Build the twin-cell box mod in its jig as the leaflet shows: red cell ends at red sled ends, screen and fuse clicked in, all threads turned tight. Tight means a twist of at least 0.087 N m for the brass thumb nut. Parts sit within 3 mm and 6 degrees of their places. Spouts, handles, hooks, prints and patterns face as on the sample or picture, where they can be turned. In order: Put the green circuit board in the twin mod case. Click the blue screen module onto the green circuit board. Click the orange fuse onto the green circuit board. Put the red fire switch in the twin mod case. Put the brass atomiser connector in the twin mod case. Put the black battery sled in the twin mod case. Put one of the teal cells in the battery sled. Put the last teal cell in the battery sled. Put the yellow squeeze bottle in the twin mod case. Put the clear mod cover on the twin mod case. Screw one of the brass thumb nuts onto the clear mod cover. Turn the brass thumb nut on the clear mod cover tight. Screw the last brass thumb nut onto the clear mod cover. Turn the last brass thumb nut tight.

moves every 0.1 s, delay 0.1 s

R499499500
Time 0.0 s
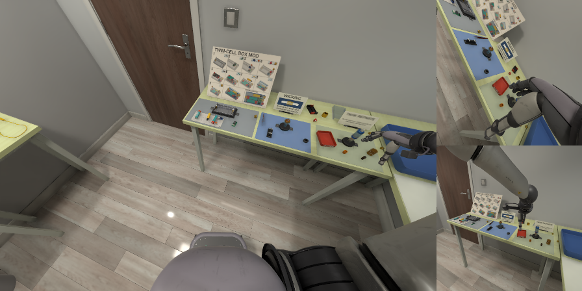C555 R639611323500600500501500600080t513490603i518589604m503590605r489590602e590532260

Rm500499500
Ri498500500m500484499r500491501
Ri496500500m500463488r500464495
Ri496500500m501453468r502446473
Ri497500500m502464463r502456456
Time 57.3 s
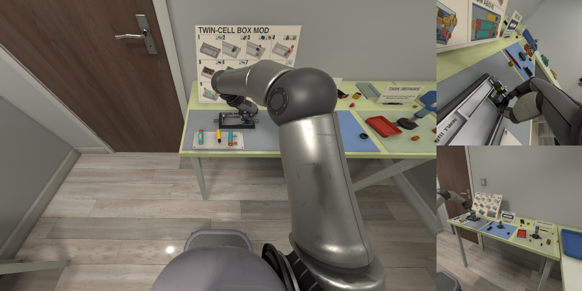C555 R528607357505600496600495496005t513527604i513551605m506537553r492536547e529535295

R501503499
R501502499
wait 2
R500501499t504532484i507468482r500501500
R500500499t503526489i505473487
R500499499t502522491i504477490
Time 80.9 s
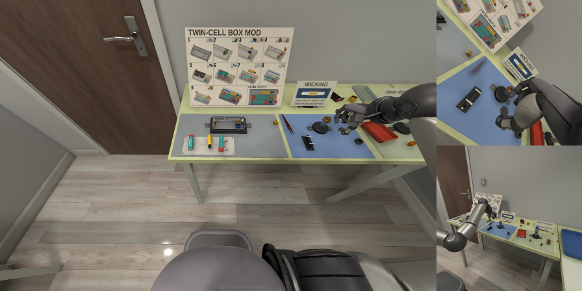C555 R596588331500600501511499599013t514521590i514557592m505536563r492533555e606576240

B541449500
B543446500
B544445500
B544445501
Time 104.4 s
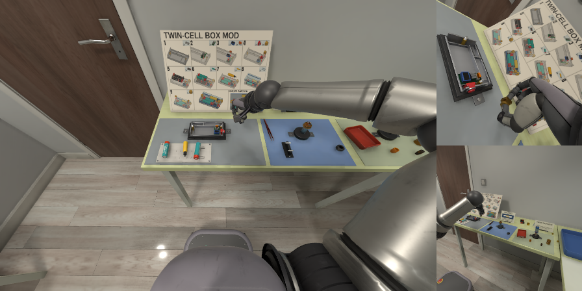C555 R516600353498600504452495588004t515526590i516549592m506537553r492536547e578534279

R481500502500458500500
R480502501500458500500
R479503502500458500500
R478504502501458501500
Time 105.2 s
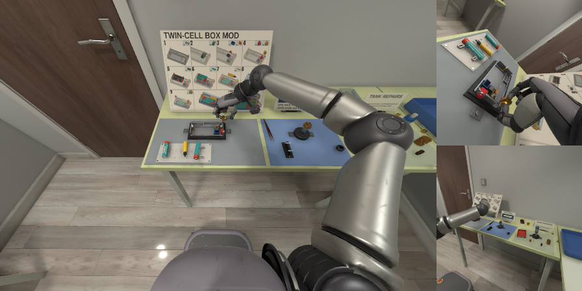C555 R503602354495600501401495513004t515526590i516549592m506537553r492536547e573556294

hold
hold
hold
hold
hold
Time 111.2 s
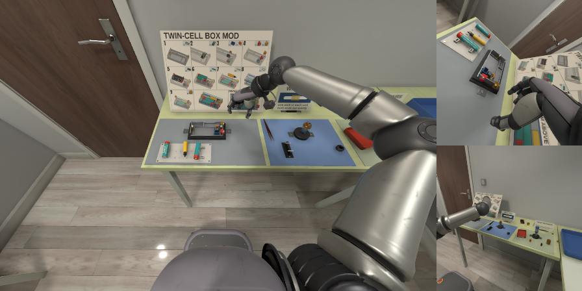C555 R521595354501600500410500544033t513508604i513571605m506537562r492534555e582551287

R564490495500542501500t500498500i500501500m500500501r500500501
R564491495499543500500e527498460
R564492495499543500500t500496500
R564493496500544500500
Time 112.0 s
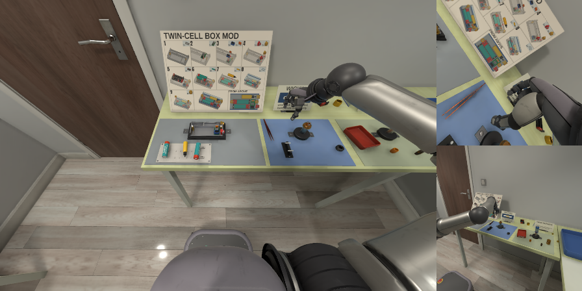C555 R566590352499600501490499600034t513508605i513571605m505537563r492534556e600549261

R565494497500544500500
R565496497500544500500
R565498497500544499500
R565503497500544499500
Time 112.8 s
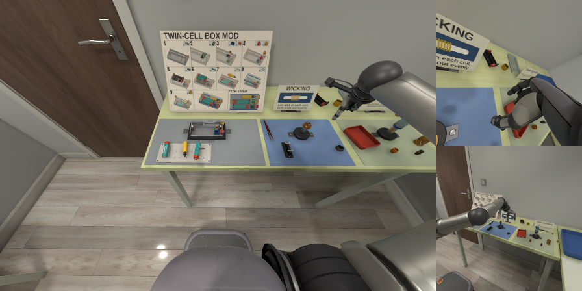C555 R611591350499600502581500559034t513508605i513571605m505537563r492534555e601549258

R536506499500526499500
R520502499500515499500
hold
hold
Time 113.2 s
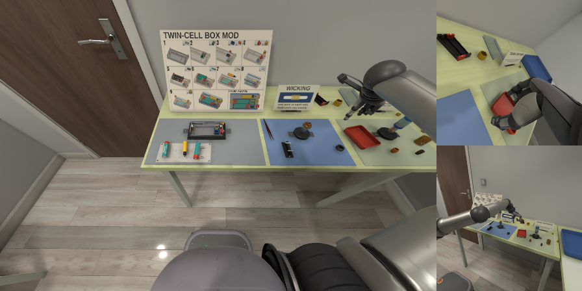C555 R623593349500600502594499534034t513508605i513571605m505537563r492534555e598549264

hold
B501500500
B509500500
B523499500
R499501502 B540499500
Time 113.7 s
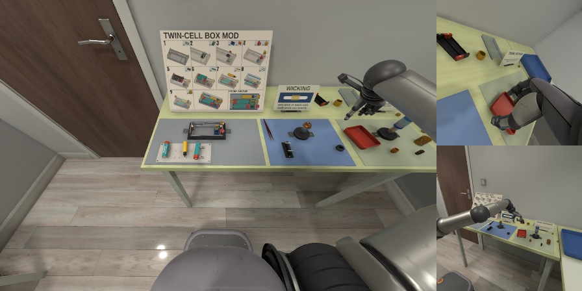C555 R623592350500600502594499533034t513508605i513571605m505537563r492534555e598549265

B552498500
B559499500
B559499500
B553499500
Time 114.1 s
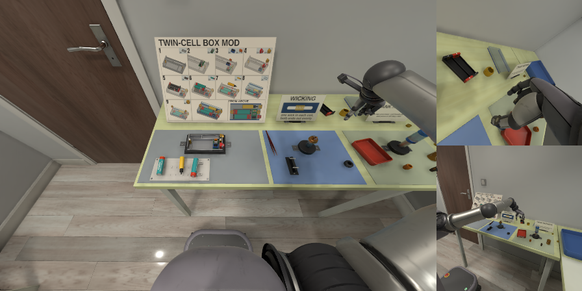C555 R623593349500600502594499533034t513508605i513571605m505537563r492534555e598549264

B541499500
B526499500
hold
hold
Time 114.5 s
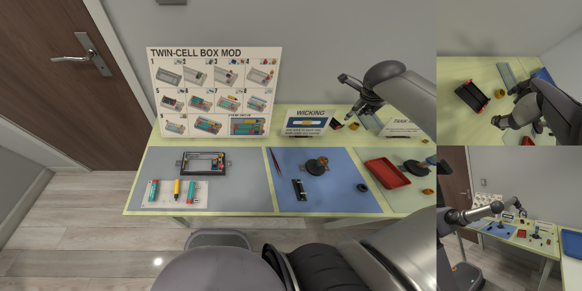C555 R623593349500600501594499533034t513508605i513571605m505537563r492534555e598548262

hold
hold
hold
hold
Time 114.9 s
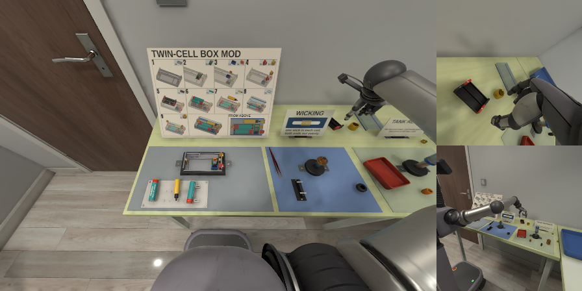C555 R623593349500600502594499533034t513508605i513571605m505537563r492534555e598549264

hold
R499504501
R499510503
R500519505
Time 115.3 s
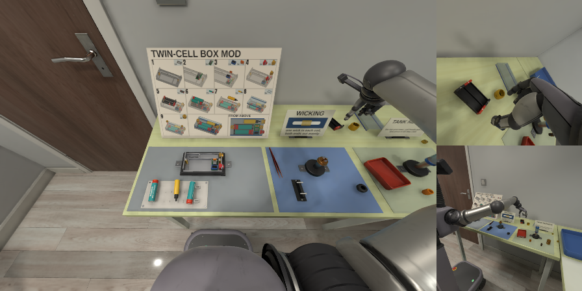C555 R623593349500600502594499533034t513508605i513571605m505537563r492534555e598549264

R500523506500499500500
R500523506
R499518505
R499511503
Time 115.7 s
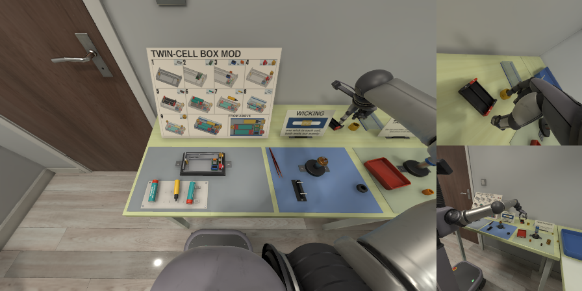C555 R623600351500600502594499534034t513508605i513571605m505537563r492534555e597550266

hold
hold
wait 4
R500503499
R500508498499500500500
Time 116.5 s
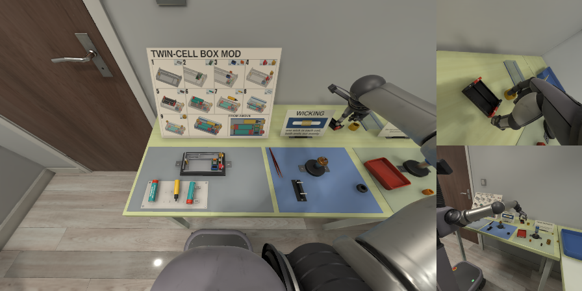C555 R623603352500600502594499534034t513508605i513571605m505537563r492534555e597551267

R500512497
R500512498
R499511499
R499509500
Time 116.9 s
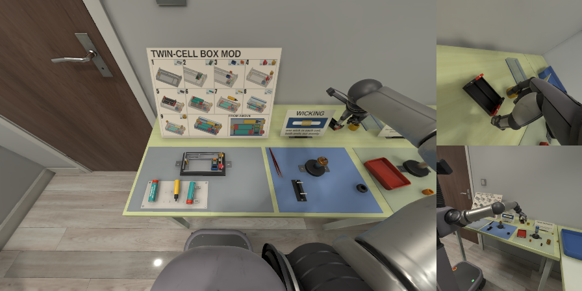C555 R623607352500600501594500534034t513508605i513571605m505537563r492534555e597552267

R499506500
hold
hold
hold
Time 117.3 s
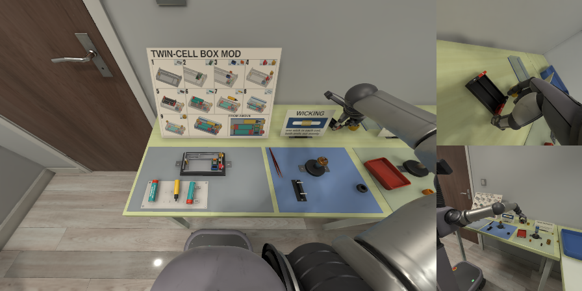C555 R623610352500600501594500534034t513508605i513571605m505537563r492534555e597552268

Rt500504500i500495500
Rt500505500
Ri500495500
Rt500504500i500495500
Rt500504500i500495500
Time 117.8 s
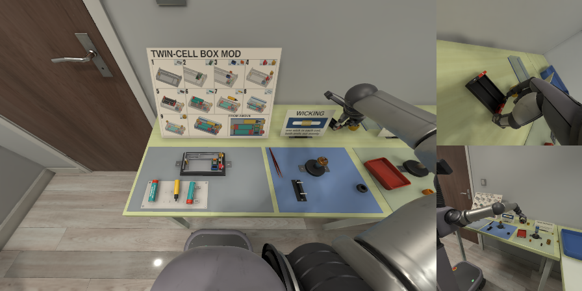C555 R623610352500600501594500534028t513511605i513567605m505537563r492534555e597552268

Rt500499500i500499500
Rt500506499i501494499m500500499
Rt500513498i501488498m500500497r500500498
Rt501518497i502484497
Rm500500497r500500497
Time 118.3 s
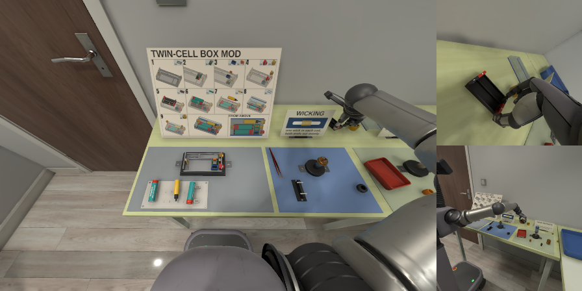C555 R623610352500600501594500534025t513513604i513564605m505537561r492534555e597552268

Rt502518496i502482496m500500497
Rr500500498
Rm500500497r500500498
Rt501517497r500500498
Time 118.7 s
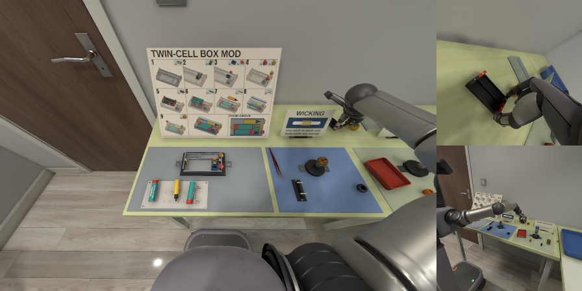C555 R623610352500600501594500534024t513514604i513564605m505537557r492534552e597552268

R499498499
R499493499m500500498r500500498
R498486499
R495476499500497499500
R491468499500494499500t501518497m500501498r500501499e502495492
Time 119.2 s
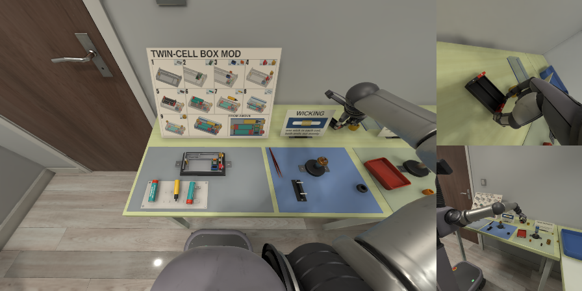C555 R623608352500600501594499534024t513514604i513563605m505537555r492534549e597552268

R484459499500488500500
R478452499500483500500
R473448498499479500500
R470447496499477500500r500501499
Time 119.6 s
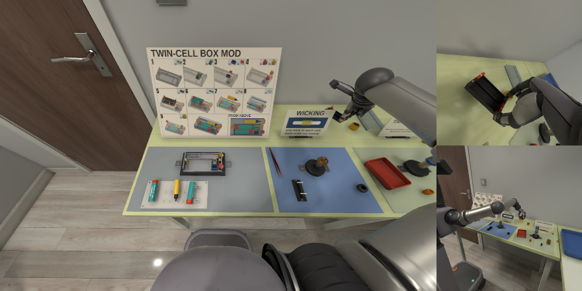C555 R619595352500600501589499545024t513514604i513563605m505538553r492535548e598549264

R467451491499473499500
R464458484499469499500
R460469475500464499500e516516471
R458480469499462500500e519530471
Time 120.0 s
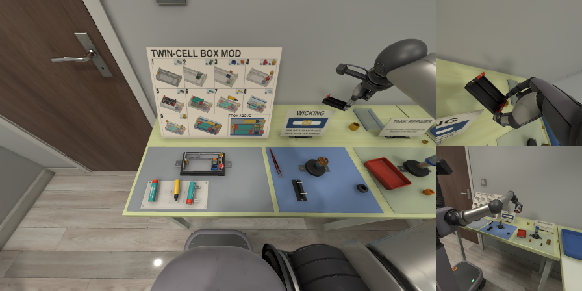C555 R609579349501600500572499570024t513514604i513563605m505538553r492536547e600546257

R455493467499461500500e518537475
R454503469499462499500e514537479
R453514475499466499500
R456522481499470499500
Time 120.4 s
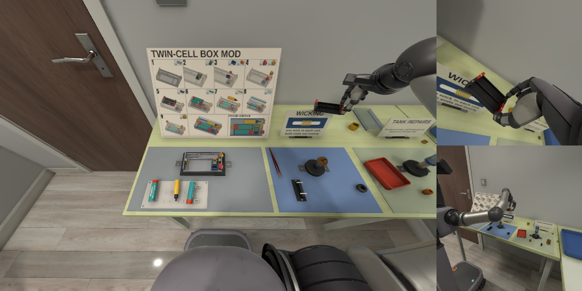C555 R594575339502600501534499594024t513514604i513563605m505538553r492536547e605557249

R464523487499477500500
R473519492499484501500
R484511495500491501500
R492505498
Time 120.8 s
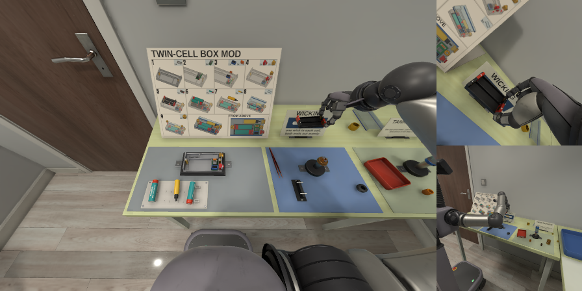C555 R581582333503600501504499600024t513514604i513563605m505538553r492536547e607564245

R497501499500499500500
R499500500
hold
B499500500
B495504500
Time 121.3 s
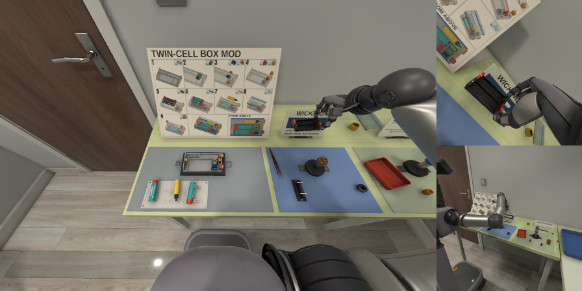C555 R579583333502600501500499600024t513514604i513563605m505538553r492536547e607565245

B488511500
B479519500
B470527500
B463533500
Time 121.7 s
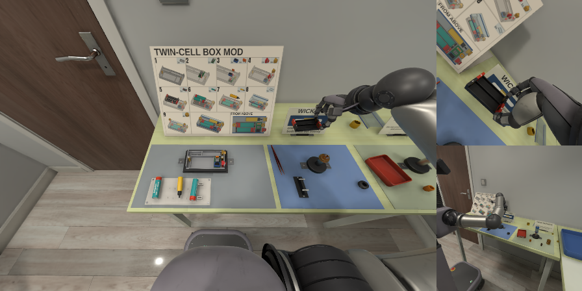C555 R579583333502600500500500600024t513514604i513563605m505538553r492536547e607564244

B457539500
B452543500
B449546500
B448547500
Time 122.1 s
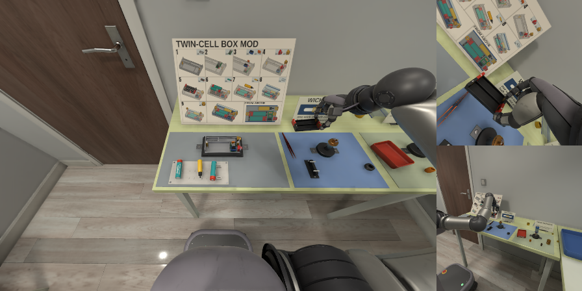C555 R579583333502600500500500600024t513514604i513563605m505538553r492536547e607564245

B448546500
B450544500
B454541499
B459537499
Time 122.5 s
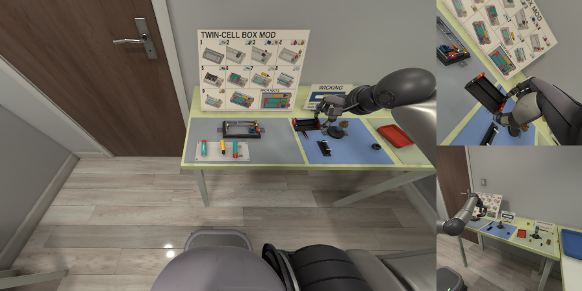C555 R579583333503600501500499600024t513514604i513563605m505538553r492536547e608565245

B465532500
B473525500
B481517500
B490509500
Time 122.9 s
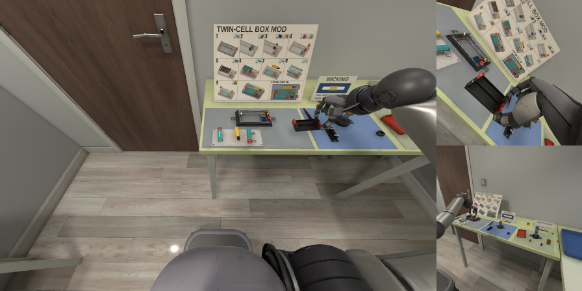C555 R579583333503600501500499600024t513514604i513563605m505538553r492536547e608565246

hold
hold
hold
hold
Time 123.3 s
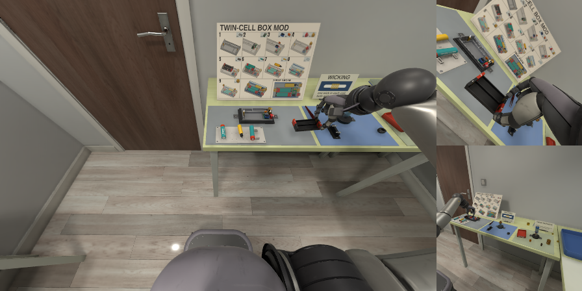C555 R579583333502600501500499600024t513514604i513563605m505538553r492536547e607565245

hold
hold
hold
R493502506
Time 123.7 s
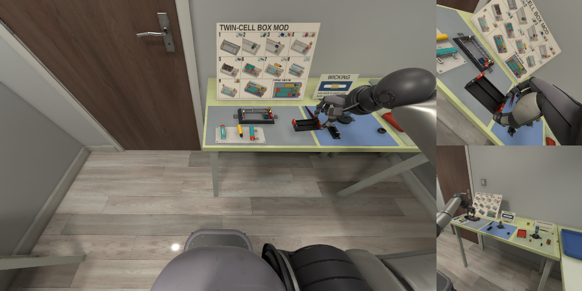C555 R579583333502600501500499600024t513514604i513563605m505538553r492536547e607565245

R485505514
R474510525
R466513534
R460516540
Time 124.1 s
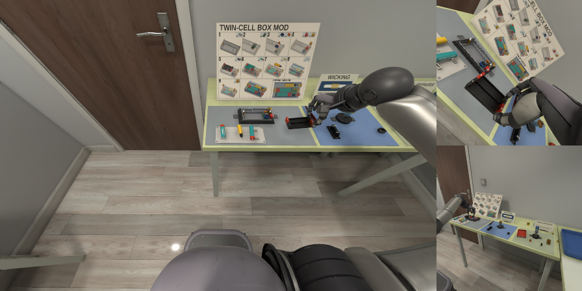C555 R574585338503600500500500600024t513514604i513563605m505538553r492536547e606560248

R457517543
R456518544
R456518545
R457518544e466486548
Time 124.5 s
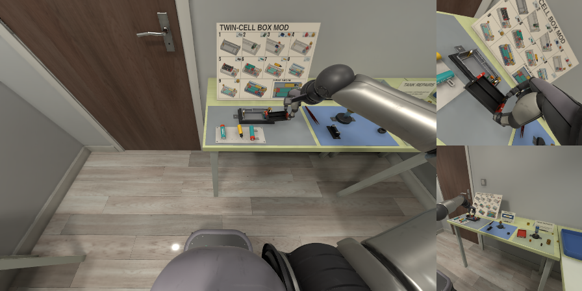C555 R560591353503600500500500600024t513514604i513563605m505538553r492536547e599548262

R459517540
R470518529
R482519517
R492514507
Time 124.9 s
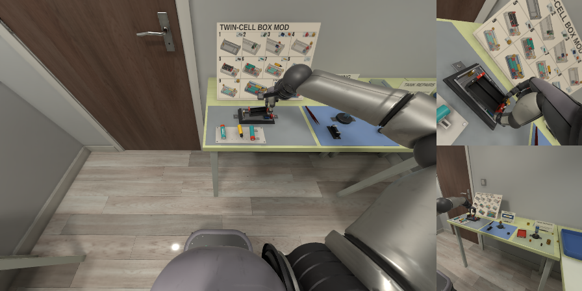C555 R547598365503600500500500600024t513514604i513563605m505538553r492536547e587544277

hold
hold
hold
hold
hold
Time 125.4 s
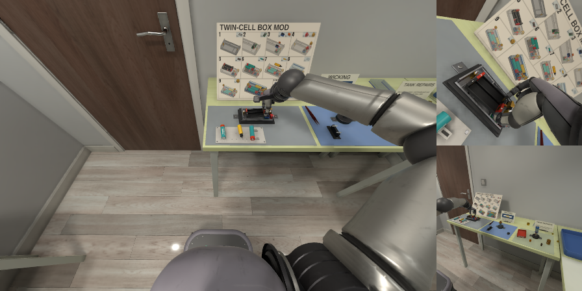C555 R546601367502600500500500600024t513514604i513563605m505538553r492536547e585545280

hold
R499501499
R499503500
R499505500
R499505501
R499505501
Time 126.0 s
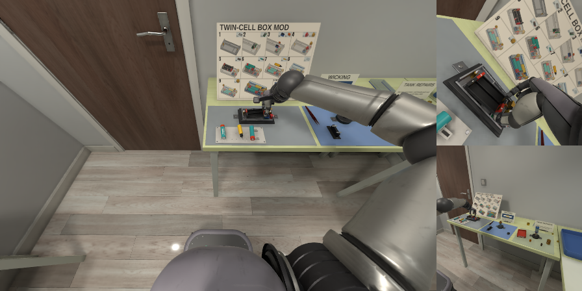C555 R546602367502600501500499600024t513514604i513563605m505538553r492536547e585545280

R499506500
R498505499
R496504498
R496502499500500501500
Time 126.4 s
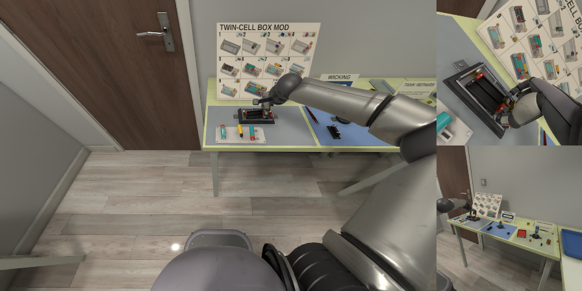C555 R546604367502600500500500600024t513514605i513563605m505538553r492536547e585545281

R497502499500500503500
R499503500501500505500
R501503500501500506500
R501504499500500506500
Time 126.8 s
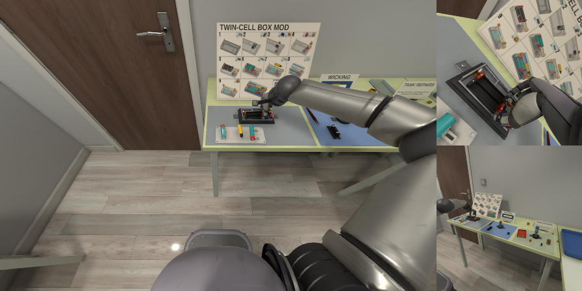C555 R545605367500600501500499600024t513514605i513563605m505538553r492536547e586546281

R501503499500500506500
R501502499500500505500
R500501500
hold
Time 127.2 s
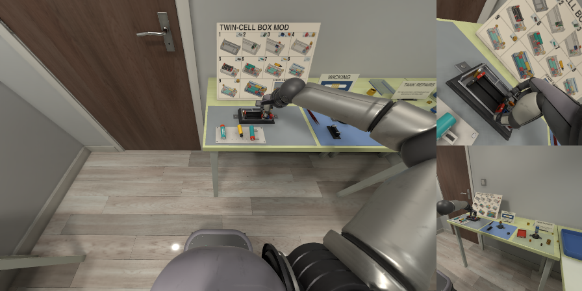C555 R546606367492600501500499600024t513514605i513563605m505538553r492536547e588548280

hold
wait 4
Rt500510499i501490499
Rt500501500i500499500
Rt500499500i500501500
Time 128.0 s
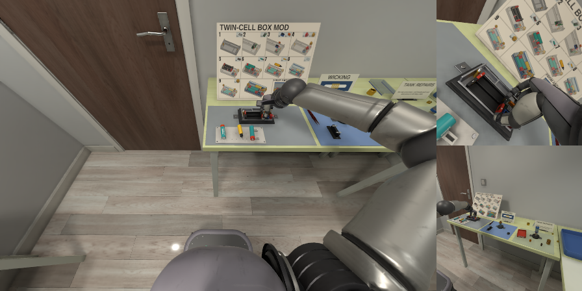C555 R546607367491600501500499600025t513513605i513564605m505538553r492536547e588548280

Rt500498500i500502500
Rt500497500i500503500
Rt500497500i500503500
Rt500497500i500503500
Rm500500501r500499501
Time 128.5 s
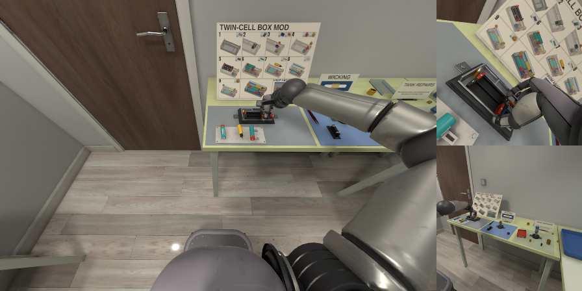C555 R546607367491600501500499600031t513510605i512568605m505538553r492536547e588548280

R499497499t500499500m500499505r500499504
R499493499t500501500r500498505
R500488499500500499500t500501500m500500505r500499505
R501482499500500496500m500500505r500499504
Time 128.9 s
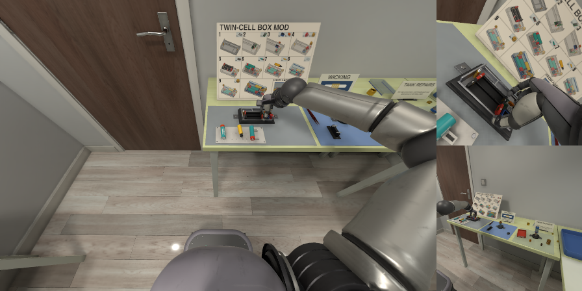C555 R546606367491600501500499600032t513509605i512569605m505537557r492534551e588548279

R502480499500500494500r500500503e497493500
R502480499499500493500m500499503r500500502e496493500
R502485499499500494500
Rr500500501
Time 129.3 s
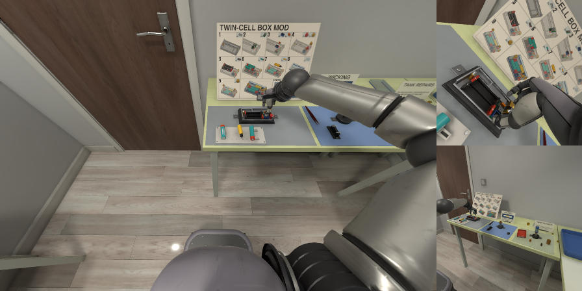C555 R547599367498600500500500600031t513509605i512569605m505537562r492534555e587546279

hold
hold
R499499500
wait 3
Ri500501500m500500501
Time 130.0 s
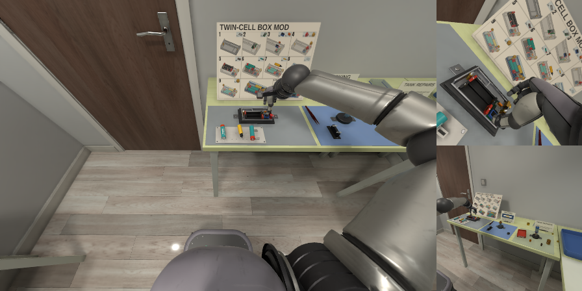C555 R547598367500600500500500600031t513509605i512569605m505536562r492534556e586545279

Rt500496501i502506501m499501509
Rt500489500i504513500m499508525
Rt500484499i505516499m499531539
Rt500484498i505514498m501549533
Ri504508499m501540518
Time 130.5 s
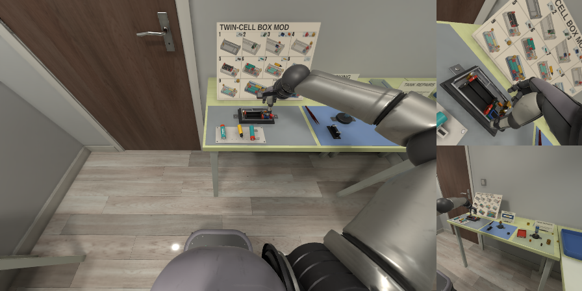C555 R547598367500600500500500600050t513500605i516581606m504544588r492534556e586545279

Rm501525503
Rm500512500
hold
R496499497500503500500t500507501i500491501m500491500
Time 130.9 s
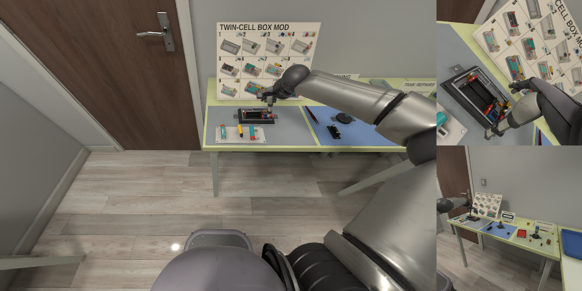C555 R547598367500600500500500600080t512490603i520589604m505586605r492534556e586545279

R489500492500510500500t500512501i500488501
R479500486501520499500t500515501i500488500
R469501480501529499500t500513500i500489500m500489500
R462501476502536499500t500512500i500489500m500488500e469479514
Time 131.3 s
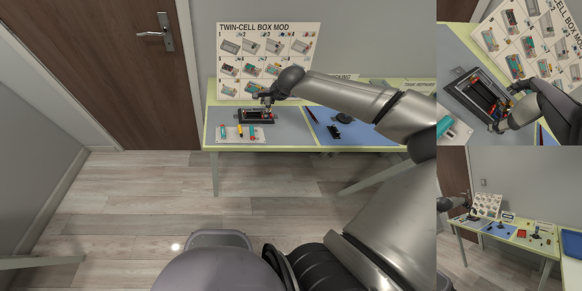C555 R544598365500600500510500599065t513500605i520577605m505578605r492534556e584543280

R459501474501540500500t500514500i500488500m500488500e461480519
R458501475501542500500t500512500i500489500m500488500e454483522
R458501476501542500500t500504500i500499500m500498500e448485522
R458503476501542499500i500498500m500498500e445490522
